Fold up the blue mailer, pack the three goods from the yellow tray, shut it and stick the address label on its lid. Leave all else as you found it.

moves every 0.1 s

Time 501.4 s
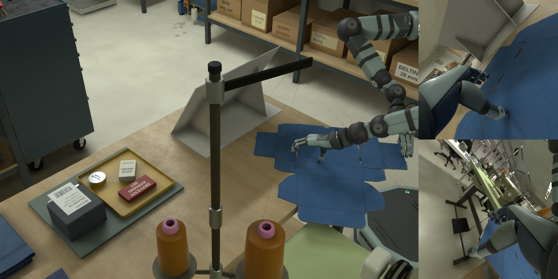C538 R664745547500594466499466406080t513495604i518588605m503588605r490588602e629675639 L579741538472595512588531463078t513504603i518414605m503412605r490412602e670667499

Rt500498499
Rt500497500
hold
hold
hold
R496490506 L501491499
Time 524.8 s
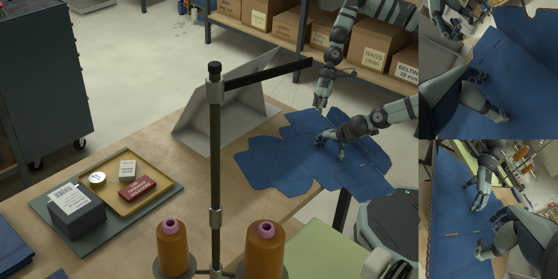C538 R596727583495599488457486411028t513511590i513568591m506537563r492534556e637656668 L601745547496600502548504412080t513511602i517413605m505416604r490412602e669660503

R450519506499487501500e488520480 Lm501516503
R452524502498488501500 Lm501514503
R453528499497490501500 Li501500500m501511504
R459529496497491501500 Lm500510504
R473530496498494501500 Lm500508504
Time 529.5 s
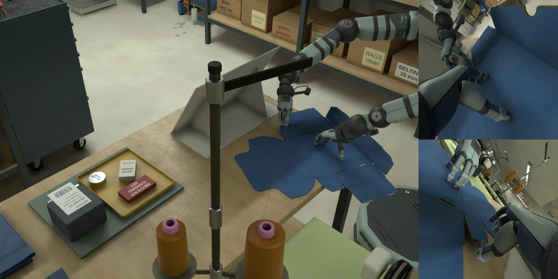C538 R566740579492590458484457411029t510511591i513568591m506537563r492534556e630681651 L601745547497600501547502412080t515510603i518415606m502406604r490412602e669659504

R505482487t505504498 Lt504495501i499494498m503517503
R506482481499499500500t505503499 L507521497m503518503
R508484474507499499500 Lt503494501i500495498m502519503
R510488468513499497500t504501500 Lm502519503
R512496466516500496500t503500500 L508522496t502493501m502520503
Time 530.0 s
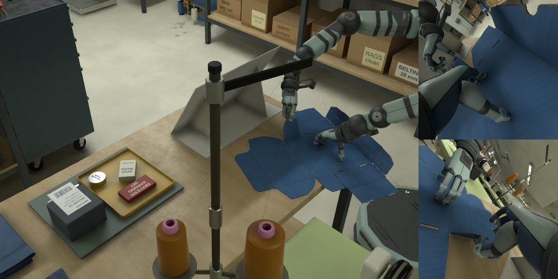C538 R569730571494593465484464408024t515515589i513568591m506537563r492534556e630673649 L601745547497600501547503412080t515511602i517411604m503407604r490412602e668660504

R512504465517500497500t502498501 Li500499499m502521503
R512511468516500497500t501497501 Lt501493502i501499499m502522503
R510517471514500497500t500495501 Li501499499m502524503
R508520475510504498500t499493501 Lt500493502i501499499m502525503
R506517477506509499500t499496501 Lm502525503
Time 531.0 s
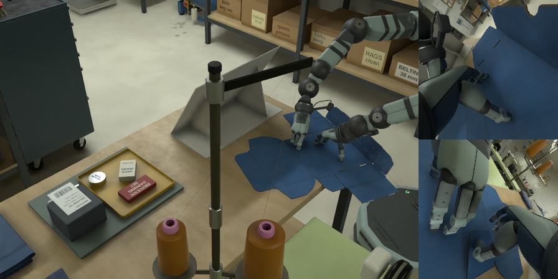C538 R576743552496599490463489408030t513509591i513568591m506537563r492534556e629671627 L601745547496600502548504412080t515512602i517414605m503408605r490412602e669660503

R500506497t499501500 Lt496492501i501496497m502529501
R499496501500497500500 Lt496491502
R498485505500492500500t499501499 Li500498499m502530501
R497479510500490500500 Lt495491502i500501501m502531501
R496479514500490500500
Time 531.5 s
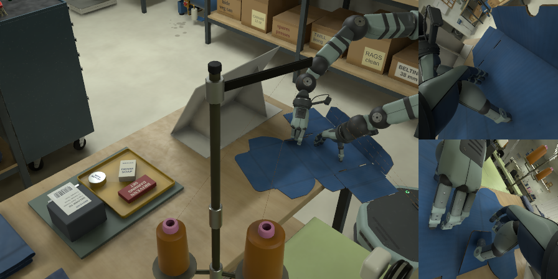C538 R575737554497599489473489404028t512511590i513568591m506537563r492534556e629668628 L601745548496600503548504412080t514513602i518411604m503410605r490412602e669660503

R495482516500491500500t501500500 Lt495491501m502531500
R493484517500492500500t501500500 Lt494491501
R493486519500494500500 Lm502531500
R492488520
R494488519502497499500 Lm502526500
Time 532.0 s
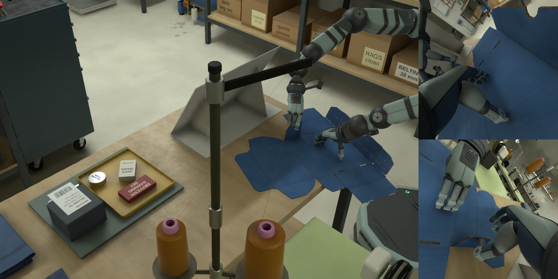C538 R572729565498599489483489402028t513511590i513568591m506537563r492534556e629664633 L601744548496600503547505412080t512511602i518412604m504419605r490412602e669660503

R499486516504493497500 Lm501523500
R504483513506489495500 Lm501519501
R507482511508487494500 Lm501516502
R506486507506490495500 Lm501513502
R503494502503495498500 Lt497494501m500510503
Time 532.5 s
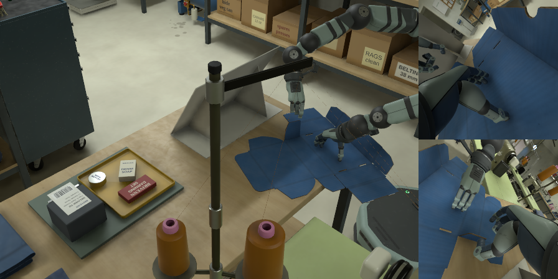C538 R575721571507600498499498400028t513511590i513568591m506537563r492534556e630659630 L601744548496600503547504412078t512509602i518412604m505424605r490412602e669659503

R500500500 Lm500508503
Lm500505504
Lm500503504
L507523495m499500504
Lt498495501m499498504
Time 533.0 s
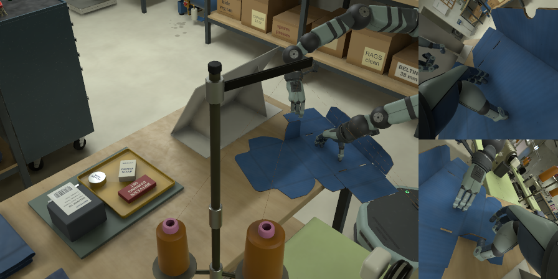C538 R575721571507600499500499400028t513511590i513568591m506537563r492534556e630659629 L601744547496600503547504412077t511507603i518412604m505423606r490412602e669659503

Lm499496503
L506523496t499497500m499494503
L506522496m498492502
Lm498490502
Lt500498500m498489502
Lm498488501
Lm498486501
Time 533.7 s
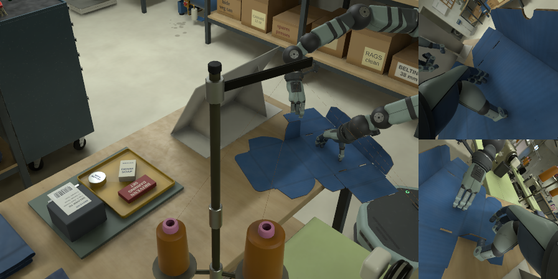C538 R575721571507600499500499400028t513511590i513568591m506537563r492534556e630659629 L602744546496600503547504412076t511505603i518412604m504420606r490412602e669659503

Lm497485501
Lt501500500m497484500
Lm497482500
Lt502500500m497481499
Lm496480499
Lm496479498
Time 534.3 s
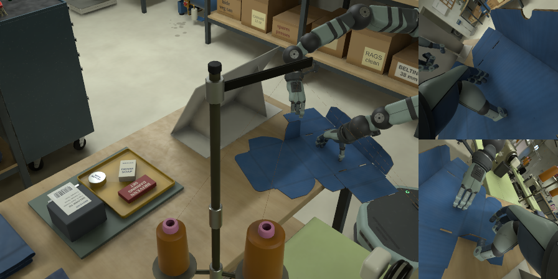C538 R575721571507600499500499400028t513511590i513568591m506537563r492534556e630659629 L602744546496600503547504412075t511504603i518412604m504419606r490412602e669659503

L504521500t503501500m496479497
Lt503501501m496480497
R499501501 Lm500499499
Lt503498501m501505501
L506520497i499500501m503511502
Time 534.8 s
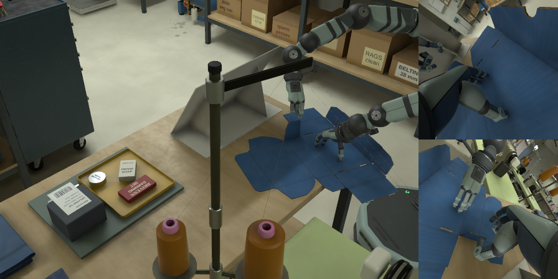C538 R575721571507600499500499400028t513511590i513568591m506537563r492534556e630659630 L601745547498600500547501412080t512507603i518413605m501400604r490412602e668659504

Lm503511502
Lt504498501m502514502
Lm502516502
Rt500499502i500501503m500500501 Lm502517502
Rt502495508i500507509m499501512r500499506 Li499498499m502516502
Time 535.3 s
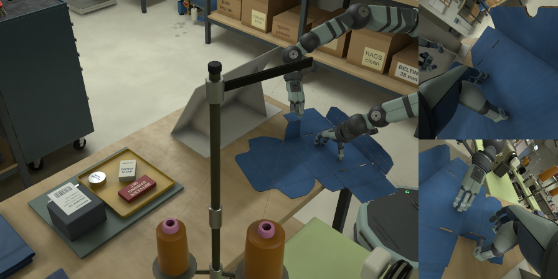C538 R575721571507600499500499400030t513510592i513569594m506536564r492534556e630658630 L601745547498600501547502412080t512508603i518415606m503407603r490412602e668659504

Rt502489512i502516512m498515531r499504526 Lm502516502
Rt500483510i503521507m498542538r498530544 Li499497499m502516503
Rt498485505i504510504m499549527r495553537 Li499496499m501515503
Rt500490501m500531511r498549518 Li499496499m501515503
Rt499496499i502500500m500515500r501524503 Li500497499m501515503
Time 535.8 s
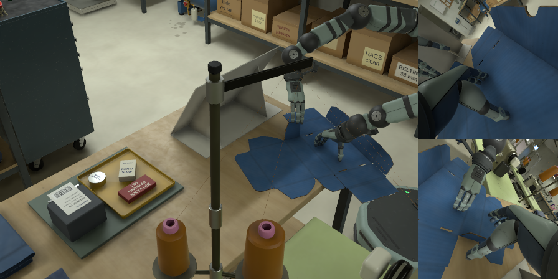C538 R575721571507600499500499400081t514490604i517588605m503583606r488583604e630658630 L601745547497600501547503412080t513509603i517412605m504411604r490412602e668659504

Rm500508500r502511498
Rt499499500
Rm500503500 L508521495i501501500
Rt500502501i500501500m500498500r500499500 Lm500515503
R500503499
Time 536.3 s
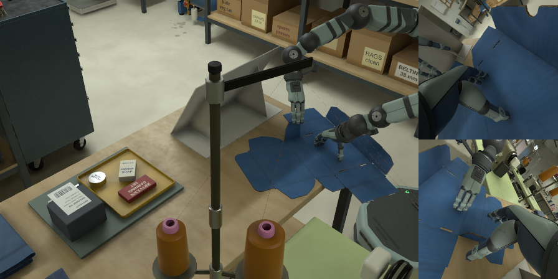C538 R575721571507600499500499400081t513490603i517586605m503588606r490589602e630658630 L601745547497600502547503412080t513509603i518412604m504412604r490412602e669659504

R500505499t500505501i500499500m500499500
R500506499i500497500m500497500r500496500
R500506499t500504501i500497501m500498500r500494500 Lm500515504
R500506498t500510502i500494501m500495500
R500506498t500503500i500497500m500498500r500499500
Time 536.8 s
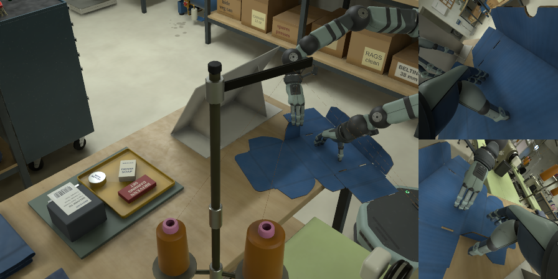C538 R575724571507600499500499400070t513499606i517581606m503584606r490582602e630660629 L601744547496600502547504412080t513509603i518412604m504412606r490412602e669659504

R500506499501500499500t500502499i500498499m500496499r500498500 Lm500516503
R500506499t500500499i500499499m500496500r500496500 Lt503496501
R500506499t500503500i500497500m500495500 Lm500516502
R499506499t500504500i500495500m500495500r500496500
R499506499t500504500m500495500r500496500
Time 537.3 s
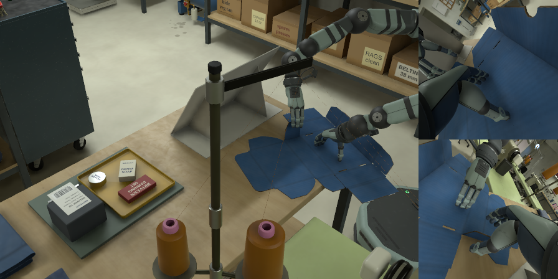C538 R575726571508600500500500400061t513503605i517576605m503577605r490578602e630662628 L601744547496600503547504412080t513509603i518412604m504412606r490412602e669659503

R500506499500499500500t500504500i500496500m500495500r500496500
R500506499t500504500i500496500m500495500r500496500 L508522495
R500506499t500504500i500496500m500495500r500495500
R500506498t500504500i500496500m500495500r500495500
R500506499t500504500i500496500m500495500r500495500 Lm500516502
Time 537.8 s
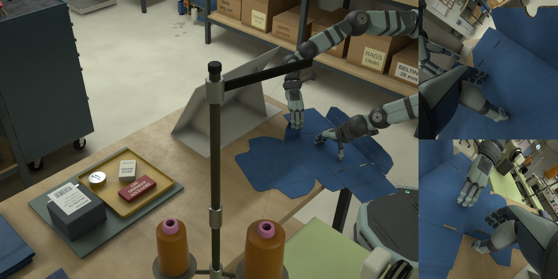C538 R575729571508600500501500400049t513508605i517570605m504569605r490570602e630664628 L601744547496600503547504412080t513509603i518412604m504412606r490412602e669659503

R500506499i500495500m500495500r500495500 Lm500516501
R499505499t500504500i500495500m500495500r500495500
R499505499t500504500i500495500m500495500r500495500
R500506499501500500500t500505500i500495500m500495500r500495500 Lt503495501
R501507498t500504500i500495500m500495500r500495500
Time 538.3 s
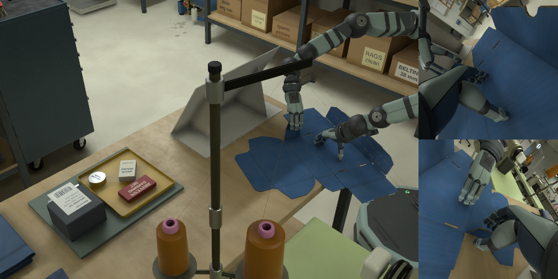C538 R575732571507600500501500400035t513514605i517562605m504562605r490563602e630666627 L601745548496600502547504412080t513509603i518412604m503412605r490412602e669659504

R501506498t500504500i500496500r500496500
Rt500505500
Ri500497500m500499500
Rt500508498i500494499m500497499r500497500
Rt500502500i500497500m500497500
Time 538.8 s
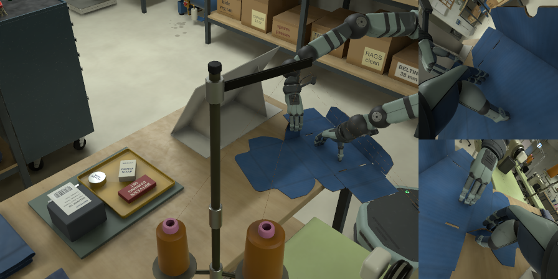C538 R575733570508600501501500400022t513522604i517556605m504557605r490558602e630666627 L601745548496600502547504412080t513509603i518412604m503412605r490412602e669659504

Rt500503500m500499500 Lm500516503
Rt500508498i500496499m500498500
Rt500501500i500499500m500498500r499498500
Rt500499500i500499500m499500500r499497500
Rt500503500i500497500m500499500 Lt502496500
Rt500499500i500499500r500499500
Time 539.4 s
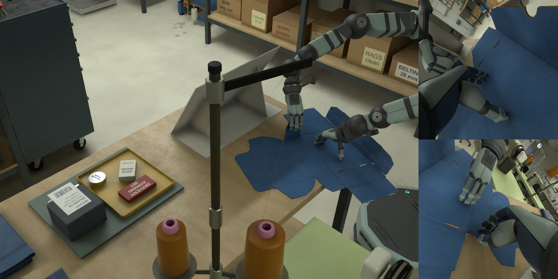C538 R575733570507600501501500400017t513525604i517553605m503556605r489554602e630666627 L601744547496600502547504412080t513509603i518412604m503412605r490412602e669659504

Rt500501500i500499500
Rt501508498i500496499m500497499
Rt500501500i501500500m500498500r500498500 Lt503496501
Ri501500500m500500501r500497500
Rt500503499i500497499m500499500 Lm501518502
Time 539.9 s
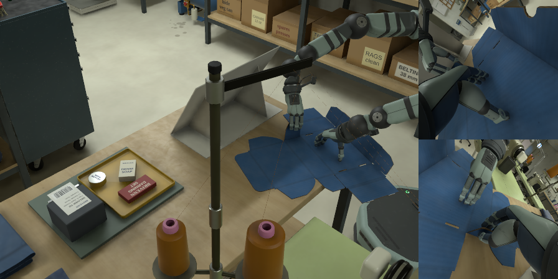C538 R575733570507600501501501400012t513528603i518551605m504553605r489553602e630666627 L601744547496600502547504412080t512509602i518412604m503412605r490412602e669659503

Rt501512496i499492498m500496499
Rt501516494i499491497m500495498r500495500
Rr501496499
R499501499500500500500t501512496i500496499m500497499r501494498
Ri500496499r501493498 Lm500518502
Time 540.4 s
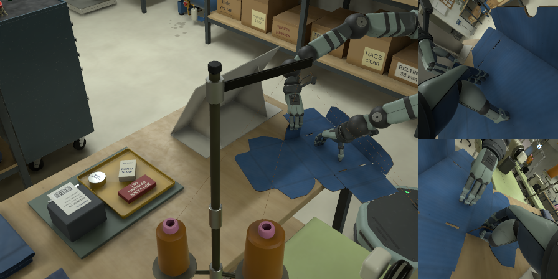C538 R575733570507600500501500400001t513533602i517544603m504549604r490553603e630666627 L601744547496600502547504412080t513509602i518412604m504412605r490412602e669659504

Rt502513495r500495498
Rt502514494i500495498m500497499
R500501500
R505499501500499500500
R511499503500497500500t502514495
R515499505500497499500
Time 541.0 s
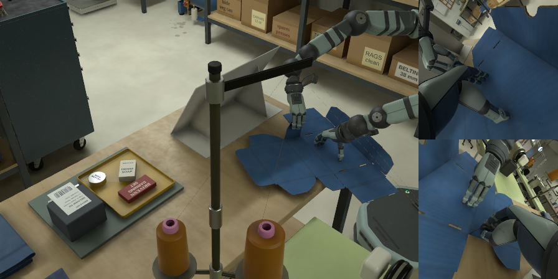C538 R577732571507600500504500400000t511534602i518544603m503549604r489553603e630664629 L601744547496600502547504412080t513509602i518412604m504412605r490412602e669659504

R516501506500497499500t504514495i499494498m500496499e499493515 Lm500518502
R517503505501496499500e498496514
R518505505501496499500t507513495i500492498m500495499
R518508505501496499500t508514495i500491497
R517510505500496499500t509514494i500491496r501497499
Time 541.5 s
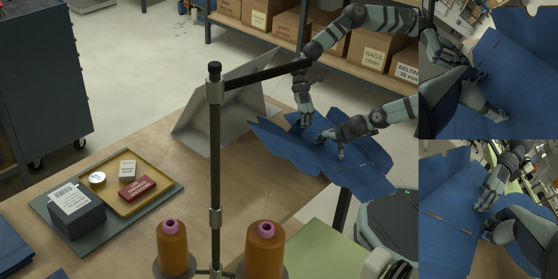C538 R585733573506600501511500401000t509535602i518544605m503548605r489552602e630661636 L601744547496600502547504412080t513509602i518412604m504412605r490412602e669659504

R516513505501496499500t509515494i499490495m501495498
R514515505501497499500t509515494 Lm500519502
R513516504501497499500
R511517503501496498500
R510518502
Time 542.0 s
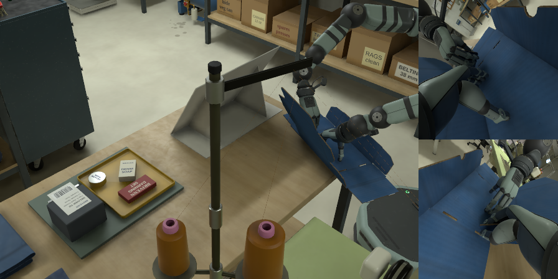C538 R590739575507600501517500401000t512535603i518545605m504548604r490551602e629661639 L601744547496600502547504412080t513509602i518412604m503412605r490412602e669659504

R508519502500497499500t508515494i499489495r499500500
R506514502
R504508501501499499500
Rt507515493i500488495r500498500 Lt503495501
hold
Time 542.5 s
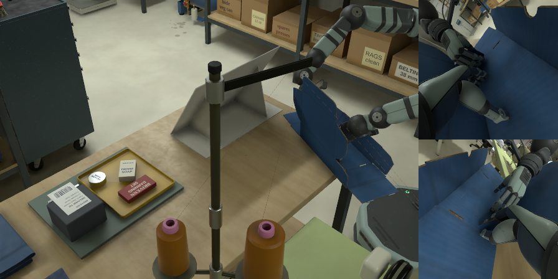C538 R591743575506600501518500402000t513535603i517545605m504547604r489551602e629663639 L601744547496600502547504412080t513509602i518412604m503412605r490412602e669659504

hold
R503505501t507523488i498483491m500494498r501496499
R503508501t508527484i497480489m500492497
R503511501t508528483i498479489
R502512501
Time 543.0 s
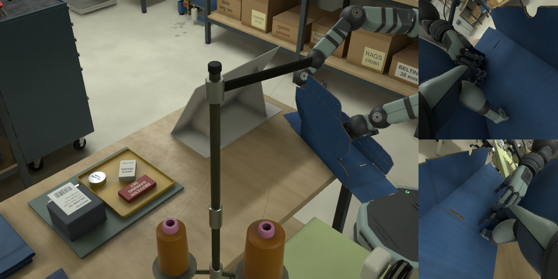C538 R591743575506600501519500402000t513535603i518544605m504546604r490549602e629664639 L601744547496600502547504412080t513509602i518412604m503412605r490412602e669659504

R502514501r500497499
R502517501 Lt504496501
R501518502t504528483i499483491m500492496r500496499 L507522495
L507523495
Lm501520502
hold
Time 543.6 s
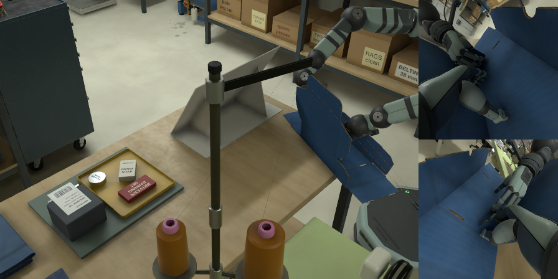C538 R592744575506600500519499402000t512534603i517542604m503545603r489547602e629665638 L601744548496600502547504412080t512509602i518412604m502412605r490412602e668660504

hold
R501519503 Lm502520502
R501520503
R501521503
L506522495
L505515495
L504508496
L502501497
L503492495498498496500t499500501m502518501
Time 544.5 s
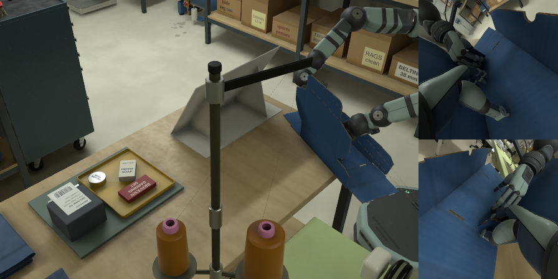C538 R592744575506600500519499402000t512533603i517542604m503544603r490546601e629665638 L602744547499600501548502412074t516506603i518412604m504426607r490412602e669659504

L509479484498494496500t497502501m501510500
L515467474500489496500t497503501m500492500
L519469469502485496500m499484499
L520475469503484495500m499484498
L518480469504483494500
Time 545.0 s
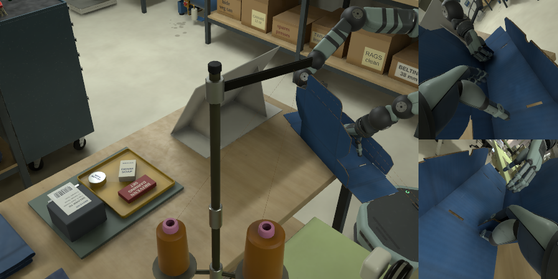C538 R592744575506600500519499402000t512533603i517542604m503544603r490546601e629665638 L611729533505600504566500425080t513508604i518412604m504415606r490412602e679646494

L517482470505482494500
L515486471506482494500e528495475
L514491472506482495500i500501501
L511497474507482495500t500501500i499500500m500499500r500499500
L509502475508483496500t500500501i500501500m499500500r500501500
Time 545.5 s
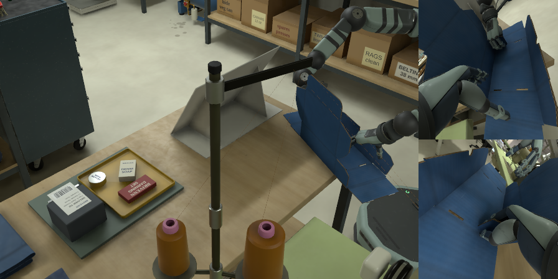C538 R592744575506600500519499402000t512533603i517542604m503544603r490546601e629664638 L619723519510598518587500450080t513509604i518413605m504412605r490412602e693643481

L507504476508483496500t500501500i500499500m500498500r500499500
L508505476508483496500t500500501i500499500m500499500r500501500
L508505476508483496500t500502500i500498500m500498500r500498500
L507505478508485496500
L503503487505491497500
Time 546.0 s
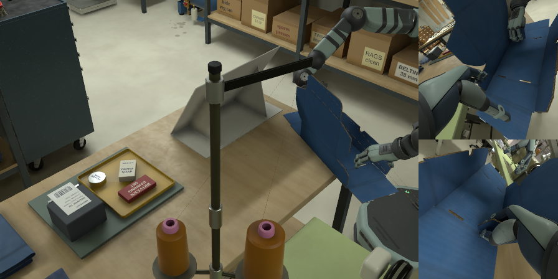C538 R592744575506600500519499402000t512533603i517542604m503544603r490546601e629664638 L623725508509594534597499475080t512510603i518412605m503411605r489410602e703648473

hold
hold
hold
hold
hold
L496502501
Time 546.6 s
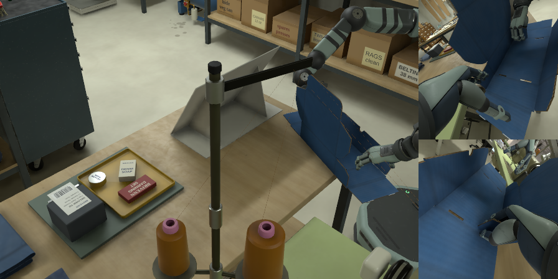C538 R592744575506600500519499402000t512533603i517542604m503544603r490546601e629664638 L624725507510593535597499477080t513511603i518412605m503410605r489410602e704648472

L495502501
L496502501
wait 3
Lm500503500
Li498499499m500520498r500513501
Li496499499m501543483r500537494
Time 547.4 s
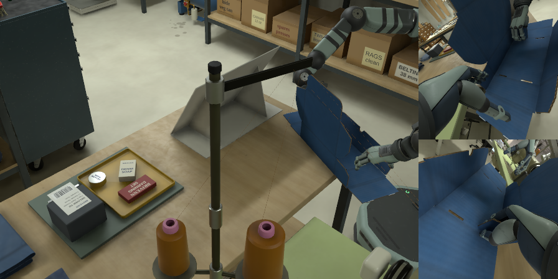C538 R592744575506600500519499402000t512533603i517542604m503544603r490546601e629664638 L623725508510593535597499477080t513510603i517413605m503417605r490414603e703648473

Li496498499m502546463r502552471
Lm501528464r502539456
Lm501510478r502517463
hold
Lm500501495r500500494
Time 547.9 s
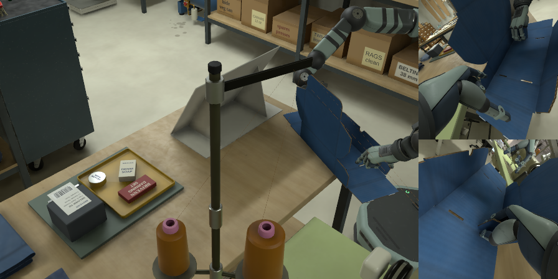C538 R592744575506600500519499402000t512533603i517542604m503544603r490546601e629664638 L623725508510593535597499477061t513510603i513411604m505463566r491466559e703648473

L498502500500499500500t500499500i499501500m500500497
L500506495504494500500r500500499
L502512488508488499500t500498501i500502501
L503516484511484499500
L501518483512483499500t500499500
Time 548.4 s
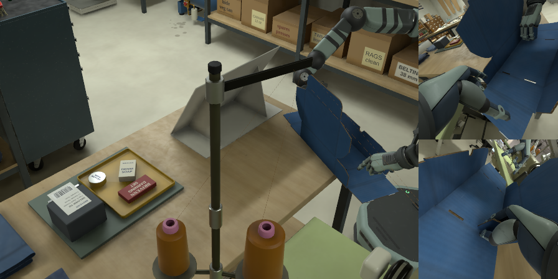C538 R592744575506600500519499402000t512533603i517542604m503544603r490546601e629664638 L624729504504589545600499491058t513509604i513413604m505463563r491466556e707653470

L486521484513485498500
L468525485514487497500
L464526495511492498500
L474522507506496499500
L490513516501499500500
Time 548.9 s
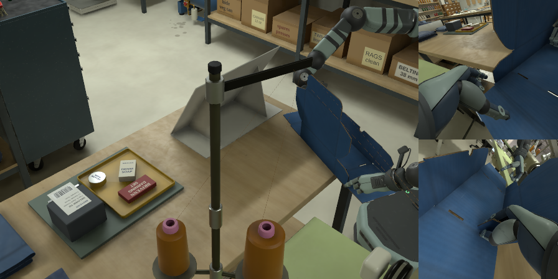C538 R592744575506600500519499402000t512533603i517542604m503544603r490546601e629664639 L613740500498578562599496509057t513508603i513413605m505463563r491466556e699665471

L503507521498502500500
R501520504 L515503520494505500500
L521501518490509500500e510490496
L522499519487512501500e508486498
L519499524486513501500
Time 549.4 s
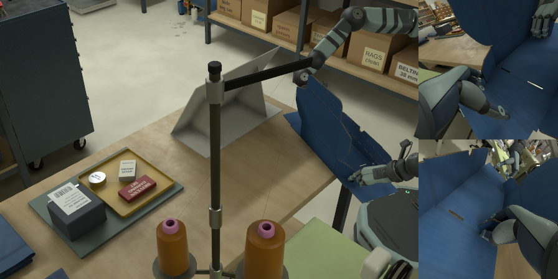C538 R592744575506600500519499402000t512533603i517542604m503544603r490546601e629664638 L620741509503586552600497499057t513508603i513412604m505463563r491466556e701661471

L512500528485514502500
L504501531485514502500
L495502531487509502500
L489502530489503502500
L482502527490499502500
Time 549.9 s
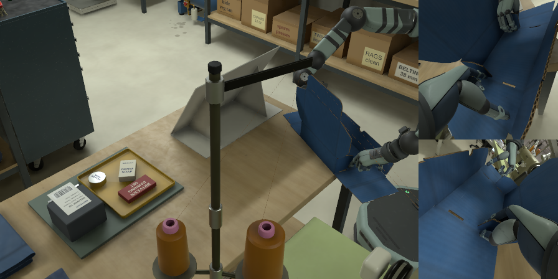C538 R592744575506600500519499402000t512533603i517542604m503544603r490546601e629664638 L623742524506596529598499482057t513508603i512413605m505463563r491466556e693654477

L478502524490498502500
L476502518490498502500
L476502512491498502500
L478501506493498502500
L481502502494498501500i500498499
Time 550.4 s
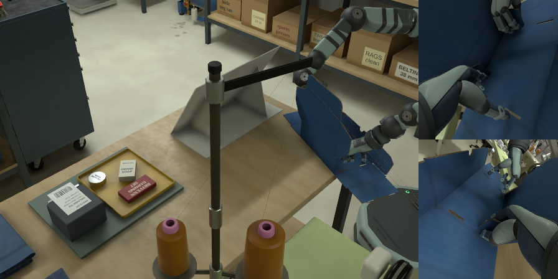C538 R592744575506600500519499402000t512533603i517542604m503544603r490546601e629664638 L612742532502599513599500486056t513508603i513415605m505463563r491466556e680651490

L487501500496499501500
L495501499i500497499
L511501496503501499500
L527500493507502498500
L534500483510502497500e533504466
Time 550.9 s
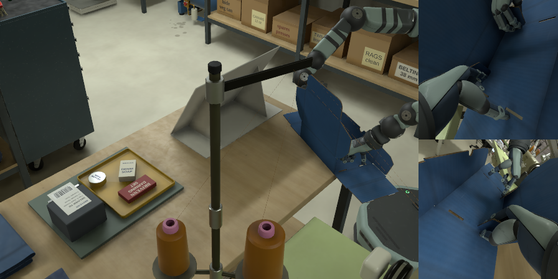C538 R592744575506600500519499402000t512533603i517542604m503544603r490546601e629664638 L614742531502599514599500485058t513508603i513412604m505463563r491466556e682651488

L532499474511503498500
L529496464513503497500i500501500
L529491459515502496500
L535490464516500496500
L542494474517497495500
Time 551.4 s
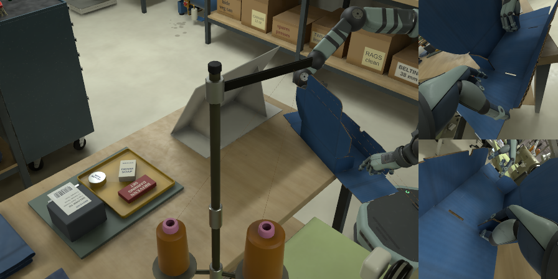C538 R592744575506600500519499402000t512533603i517542604m503544603r490546601e629665638 L629739515507594534598499482057t513508603i513413604m505463563r491466556e706654470

L549498485517495495500
L551501493516494495500
L536502499511495496500
L514502501
R501520504 L500501501
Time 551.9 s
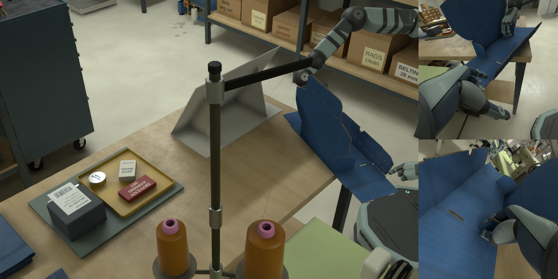C538 R592744575506600500519499402000t512533603i517541604m503544603r490546601e629665638 L652738510509582557599496489057t513508603i513413604m505463563r491466556e729661463

L497501500500500499500
hold
L498501500
L498501501
L504507506502500501500
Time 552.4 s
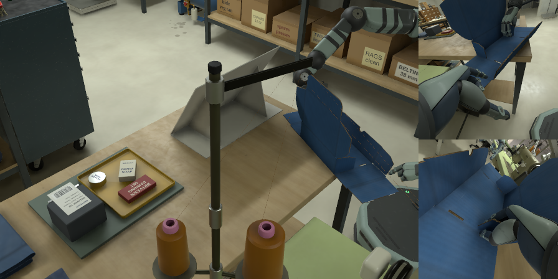C538 R592744575506600500519499402000t512533603i517542604m503544603r490546601e629665638 L652738510510582557599496489057t513508603i513413604m505463563r491466556e729661463

L513514513504499503500
L515516517504498503500
L511512517503498502500
L498506515
L484501512499501500500
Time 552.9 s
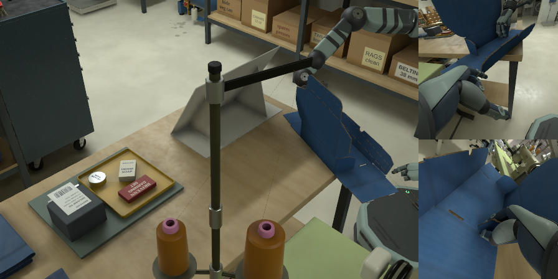C538 R592744575506600500519499402000t512533603i517542604m503544603r490546601e629665638 L657743517505579561600500492057t513508603i513413604m505463563r491466556e732666462

L475496505496505500500e471491503
L472493497494509501500
L472492493492513502500
L472493494491515503500
L472494497490516504500
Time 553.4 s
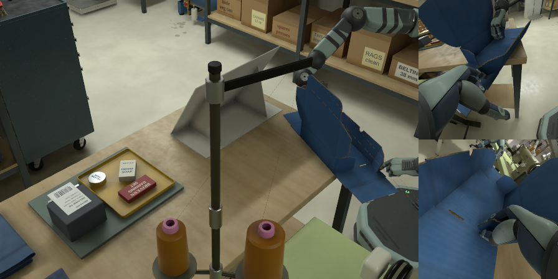C538 R592744575506600500519499402000t512533603i517542604m503544603r490546601e629664638 L645740516512585550597501474057t513508603i513414604m505463563r491466556e716659465

L473494501490516504500
L475494507490516505500
L478494512490516506500i499498499
L482494517491516506500
L484495520491516506500i500499499
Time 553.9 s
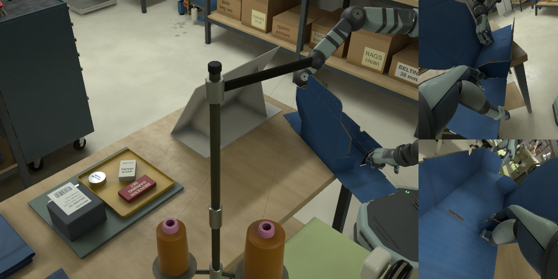C538 R592744575506600500519499402000t512533603i517542604m503544603r490546601e629664638 L634737520515594531585503447057t513508603i512414604m505463563r491466556e700652473

L488498523491516507500i501500500
L492500526491515508500i501501500
L498503526491515509500i501503501
L503506525492515509500i500504501
L506509520494513508500i501504501
